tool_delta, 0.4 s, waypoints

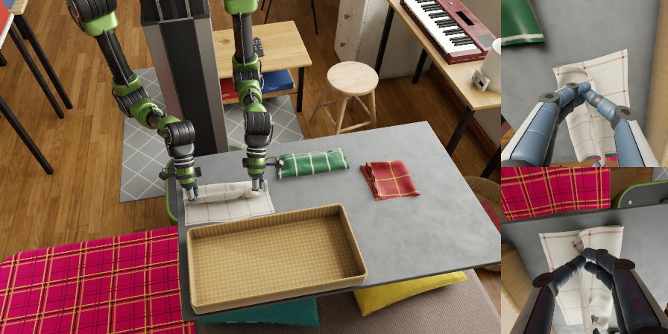R -248 1060 749, 0 100 1, -14 -1 99, 0, tips 0 -6 146, 12 6 147, -12 6 147. L -32 1059 780, 0 100 1, -14 1 -99, 0, tips 0 6 146, 12 1 145, -12 -5 148. Base. Camera 1115, -4 78 63, 100 5 0

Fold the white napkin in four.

R500480529501500500501t500495498i500506498m500506498 L506520529499500500500t500506499i500489500m500494498 B500500500
